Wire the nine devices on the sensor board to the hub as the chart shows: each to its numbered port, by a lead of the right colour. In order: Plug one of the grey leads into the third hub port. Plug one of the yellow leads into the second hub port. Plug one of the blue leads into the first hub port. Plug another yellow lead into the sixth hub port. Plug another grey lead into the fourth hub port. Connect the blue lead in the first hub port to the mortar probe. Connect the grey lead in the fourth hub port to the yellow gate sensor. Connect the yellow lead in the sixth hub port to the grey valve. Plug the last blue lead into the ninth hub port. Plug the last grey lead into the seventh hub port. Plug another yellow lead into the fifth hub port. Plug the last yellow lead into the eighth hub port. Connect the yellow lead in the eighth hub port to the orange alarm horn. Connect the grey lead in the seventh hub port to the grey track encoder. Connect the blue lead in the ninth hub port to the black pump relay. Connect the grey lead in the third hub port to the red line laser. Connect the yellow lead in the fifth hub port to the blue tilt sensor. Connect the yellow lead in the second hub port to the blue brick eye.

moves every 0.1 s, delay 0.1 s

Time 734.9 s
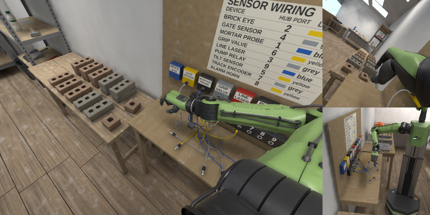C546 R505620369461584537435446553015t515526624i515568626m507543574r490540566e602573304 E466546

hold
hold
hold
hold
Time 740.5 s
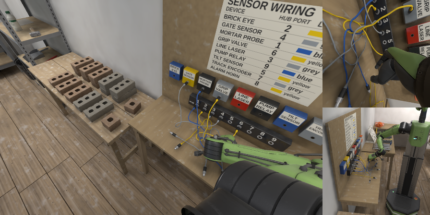C546 R583660331557580479540495592015t515526624i515568626m507543574r490540566e604595279 E466546

R528515485496514492500
R524513487497513494500
R520511489498511495500
R516509491498508496500
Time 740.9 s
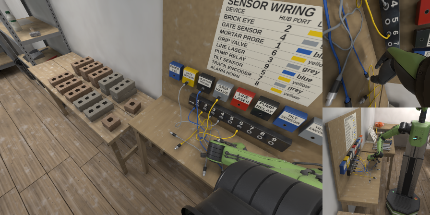C546 R594665325559573465556495583015t515526624i515568626m507543574r490540566e602599276 E466546

R512507494498506497500
R506503497
hold
R500499500500500500500
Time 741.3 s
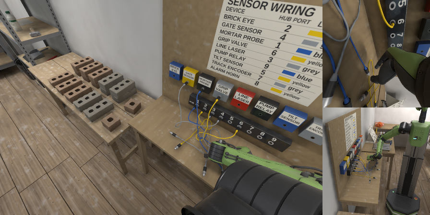C546 R599668322558569458563494578015t515526624i515568626m507543574r490540566e601601275 E466546

R500500500
R501501500
R505506501
R510511502
R512515502500501501500
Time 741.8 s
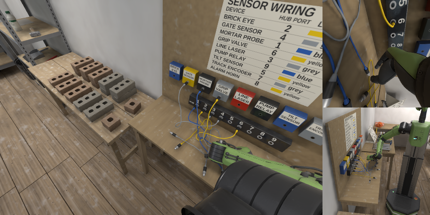C546 R600669322558569458563494578015t515526624i515568626m507543574r490540566e601601275 E466546

R511516501500501502500
R507515499500501502500
R505514497500500502500
R503511497500500502500
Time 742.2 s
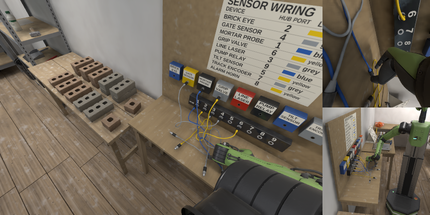C546 R604676322556571456564496577015t515526624i515568626m507543574r490540566e600603274 E466546

R502508498
R501504499500500501500
Rt502500500
R501502499500500500500
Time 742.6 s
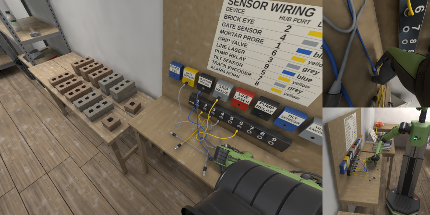C546 R605679322554572456564498576015t513526624i514569626m507543574r490540566e599604273 E466546

Rt503499500i501499499
Rt503504500i501494499
Rt502504500i501494500
Ri500495500
Rt502505500i501494500
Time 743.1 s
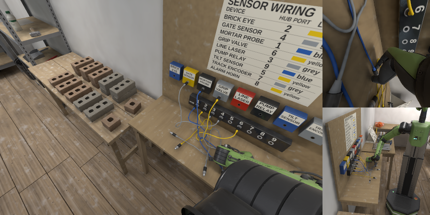C546 R606679322554571456565498576012t513528624i515567626m507544574r490540566e600604273 E466546

Rt502504500i501492499
Rt502504500
Rt501505500i501491499
hold
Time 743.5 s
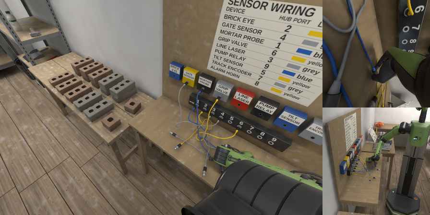C546 R606679322555571456564498576007t514531624i515564626m507544574r490540566e600604273 E466546

Rt501505500i501492499
Rt501500500i501491499
Rt502510497i502486496m500500499r500500499
Rt503520492i504476490m500500497r500500497
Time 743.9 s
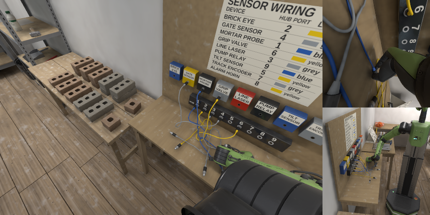C546 R606679322555571456564497576004t514533625i515562627m507544574r490540566e600604273 E466546

R500502499t504528488i506469485
R499498499500500500500m500500497r500500497
R499494499500499499500m500500497r500500497
R499489499500499498500t503524490i505473488m500500497
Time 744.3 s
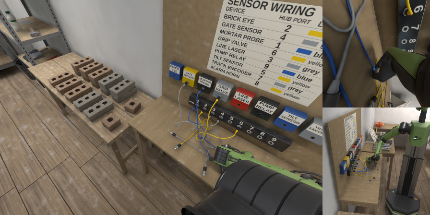C546 R605679321555571457564497577001t514536624i516560626m507544571r490540562e600603273 E466546

R499487499501499497500t502516495i503481493m500500497r500500497
R499488500t502512496i502485495m500500497r500501497
R500490500500500498500m500500497
R500494500500500498500m500500497r500501498
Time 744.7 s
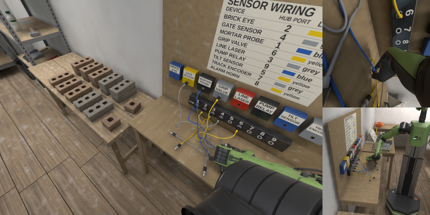C546 R605674321558570458563494577002t514535624i516560626m507544567r490541558e602601274 E466546

R500497500m500500497r500501498
hold
hold
Rm500501499r500501499
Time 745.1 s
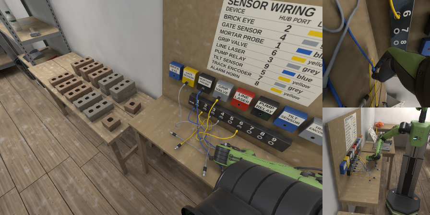C546 R606672321559569458563493577002t514535624i515560626m507544564r490542556e602600274 E466546

hold
hold
hold
hold
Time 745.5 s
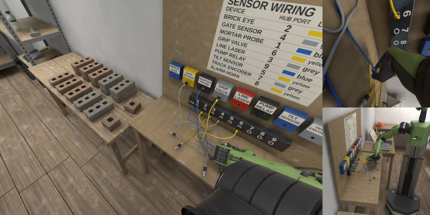C546 R606672321559569458563493577003t514535624i515560626m507545563r490543555e602600274 E466546

hold
hold
hold
hold
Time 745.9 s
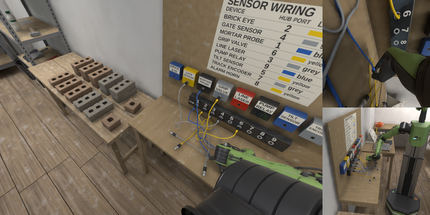C546 R605672321559569458563493577003t514535624i515560626m507545563r490543555e602600274 E466546

hold
hold
R498499501499496501500t502515495i503483494
R496498503497492502500t502517494i503482493
R495497505496489502500i503481493
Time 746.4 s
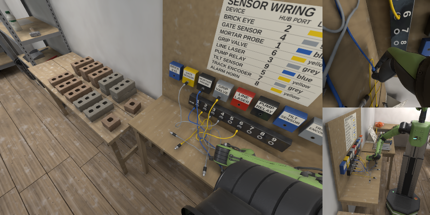C546 R605672321559569459561494579003t514535624i515560626m507545563r490543555e602599274 E466546

R493497506495487503500
R492497507495485503500
R492497507494484503500
R492498507494484503500
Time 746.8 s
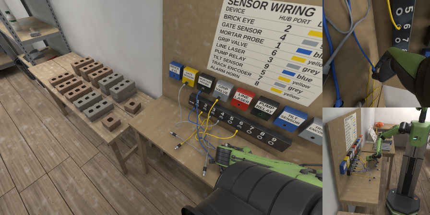C546 R603671324564569466545502589003t514535624i515560626m507545563r490543555e605595275 E466546

R492498507494484503500
R492499507494484503500
R493500507495484503500
R495501506495485502500
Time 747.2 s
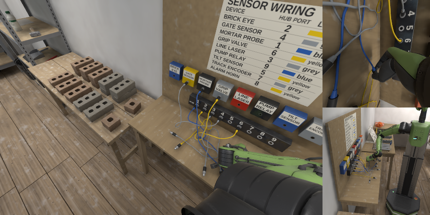C546 R599670328569569476521512597003t514535624i515560626m507545563r490543555e608589278 E466546

R495501505495487501500
R495502504496490501500
R497502503497492501500
R498501502498495501500
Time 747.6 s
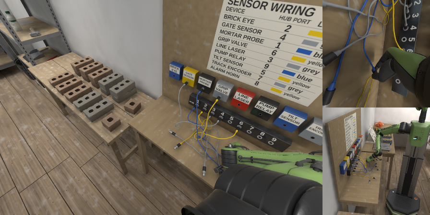C546 R597671331571569485502519598003t514535624i515560626m507545563r490543555e609584280 E466546

hold
R500500499500500500500
hold
hold
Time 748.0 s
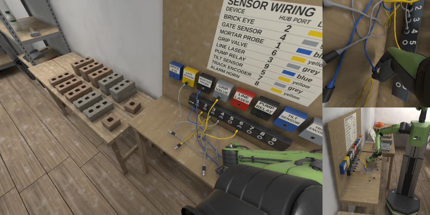C546 R597671331571569487497521598003t514535624i515560626m507545563r490543555e609582281 E466546

hold
hold
R499497500
R499491500e500493500
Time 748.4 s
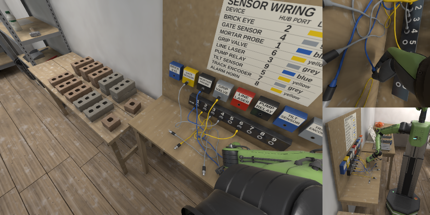C546 R597671331571569487497521598003t514535624i515560626m507545563r490543555e609582281 E466546

R500484500e499486498
R500477501e500478500
R500473500e501473504
R500472500e501472505
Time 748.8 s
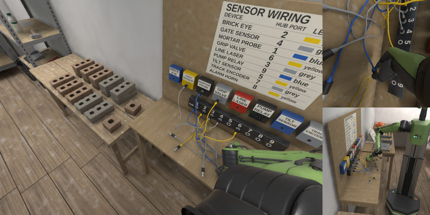C546 R597671331571569487498521598003t514535624i515560626m507545563r490543555e609582281 E466546

R500475500e500475503
R500476500e500477501
R500477500e500478500
R500477500e500478500
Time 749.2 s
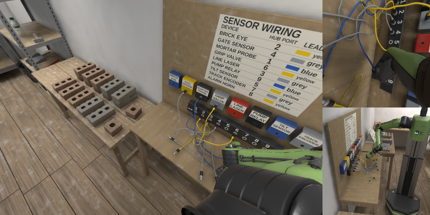C546 R597669331572569488497520598003t514535624i515560626m507545563r490543555e610581282 E466546

R500477500e500478500
R500477500e500479500
R500482500e499484496
R500489500e499491495
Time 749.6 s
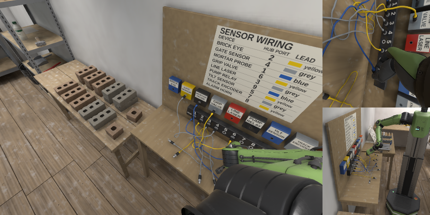C546 R597670331572569488497520598003t514535624i515560626m507545563r490543555e610581282 E466546

hold
hold
R500500500
hold
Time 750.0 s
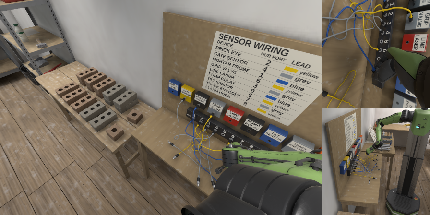C546 R597671331571569487498521598003t514535624i515560626m507545563r490543555e609583281 E466546

hold
hold
hold
B500500499
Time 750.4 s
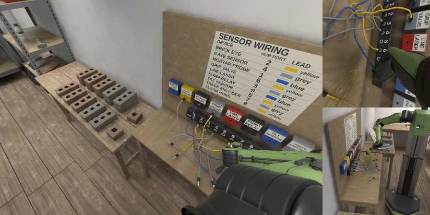C546 R597671331571569487498521598003t514535624i515560626m507545563r490543555e609582281 E466546

B500500489
B500500472
R501500499 B500500454
R502500498 B500500442
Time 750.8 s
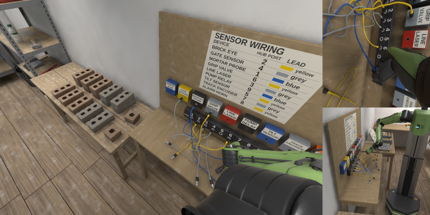C546 R597671331571569487498521598003t514535624i515560626m507545563r490543555e610582281 E466546

B500500438
B500500440
B500500449
B500500463
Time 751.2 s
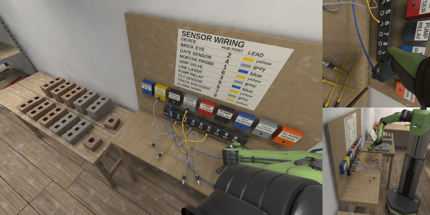C546 R597671331571569487498521598003t514535624i515560626m507545563r490543555e610582280 E466546

B500500482
hold
R498500501
hold
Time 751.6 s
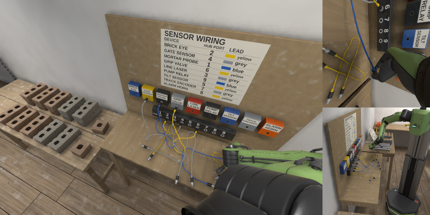C546 R597671331571569487497521598003t514535624i515560626m507545563r490543555e609582281 E466546

hold
hold
hold
hold
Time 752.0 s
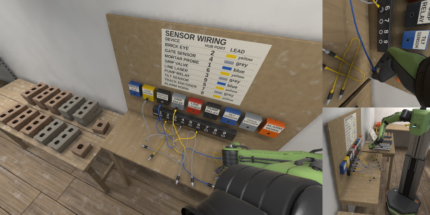C546 R597671331571569487498521598003t515535624i515560626m507545563r490543555e609583281 E466546

hold
hold
hold
hold
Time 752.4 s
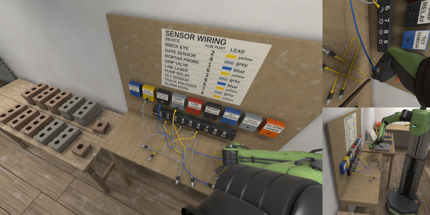C546 R597671331571569487498521598003t515535624i515560626m507545563r490543555e609583281 E466546

hold
hold
hold
hold
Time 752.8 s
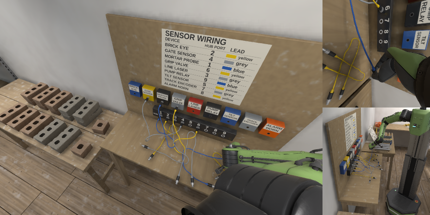C546 R597671331571569487498521598003t515535624i515560626m507545563r490543555e609583281 E466546

hold
hold
hold
hold
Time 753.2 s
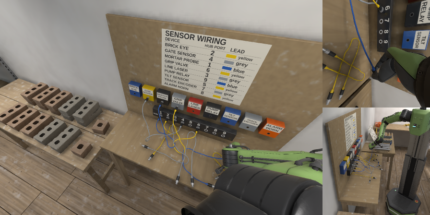C546 R597671331571569487498521598003t515535624i515560626m507545563r490543555e609583281 E466546

hold
R498501504499496500500
R495502508497492500500
R493503511496489501500
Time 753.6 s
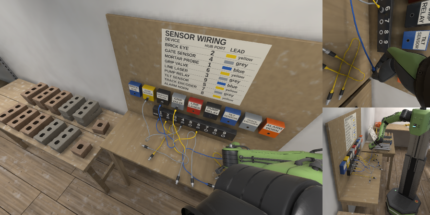C546 R597671332572569489494522597003t515535624i515560626m507545563r490543555e609583281 E466546

R492505513496486501500
R492505515495484501500
R492505515496484501500
R492505515496483501500
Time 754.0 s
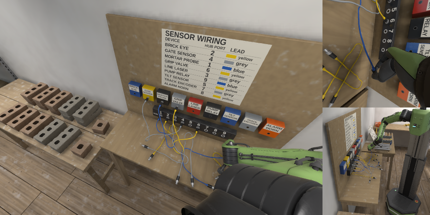C546 R594673338572569498476528593003t515535624i515560626m507545563r490543555e609582282 E466546

R492506515496483500500
R492505514497483500500
R492505514497483500500
R492505514498482500500t502521492i504478491
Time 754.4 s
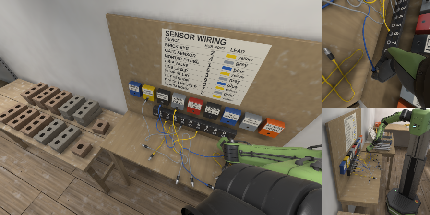C546 R590676345570570514451534580003t515535624i515560626m507545563r490543555e608583284 E466546

R493506513498483500500t501517494i503482493
R494505512499483500500
R494505512499482500500t501519493i503480492
R495505512500482500500t501517494i503482493
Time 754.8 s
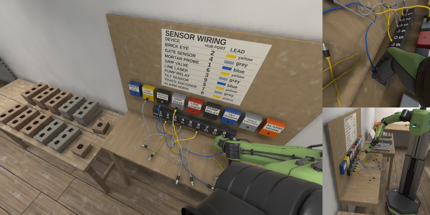C546 R587678351566570528434536566003t514535624i515560626m507545563r490543555e608584284 E466546

R495505510500483500500
R496504508501484500500
R497504507501485500500
R499504506501487500500
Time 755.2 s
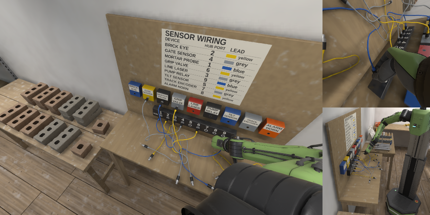C546 R585680356557570544420536547003t514535624i515560626m507545563r490543555e608584284 E466546

R501505507502489501500
R504506509503494502500
R505505510503499503500
R503503507502500503500
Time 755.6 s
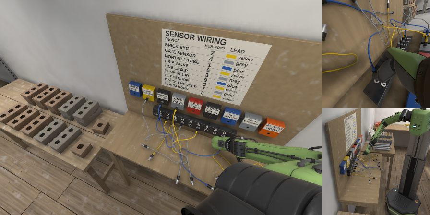C546 R585682360549569554413534535003t514535624i515560626m507545563r490543555e607587283 E466546

hold
hold
hold
hold
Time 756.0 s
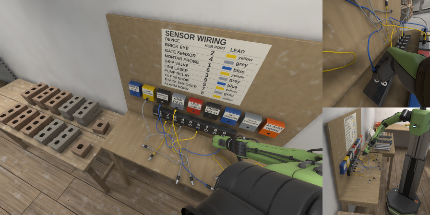C546 R586683361547569555412531536002t513535624i515560626m507545563r490543555e606588282 E466546

hold
hold
Rt503517494
hold
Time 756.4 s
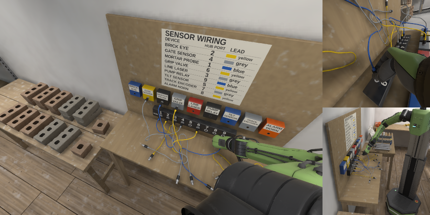C546 R586683361547569555412531536002t513535624i515560626m507545563r490543555e606588282 E466546

hold
hold
hold
hold
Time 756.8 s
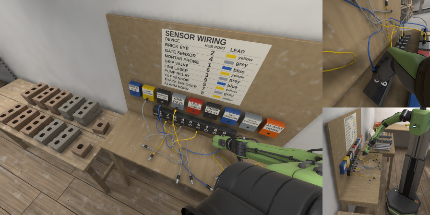C546 R586683361547569555412531536003t514535624i515560626m507545563r490543555e606588282 E466546

hold
hold
hold
hold
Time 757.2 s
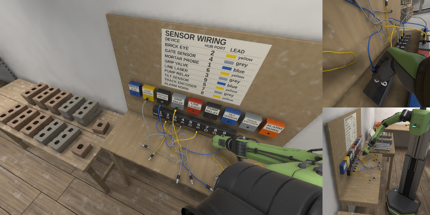C546 R586683361547569555412531536003t514535624i515560626m507545563r490543555e606588282 E466546

hold
hold
R502500503501501500500
R505501506501502501500
R504501506501501502500
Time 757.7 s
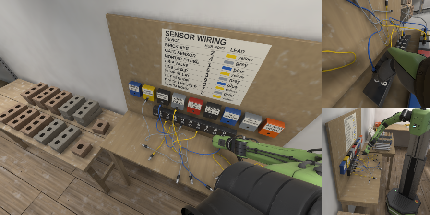C546 R586683362547569555412531536003t514535624i515560626m507545563r490543555e606589282 E466546

R503500506501500502500
R502500506501500501500
R502500505501500501500
R503500504501500501500
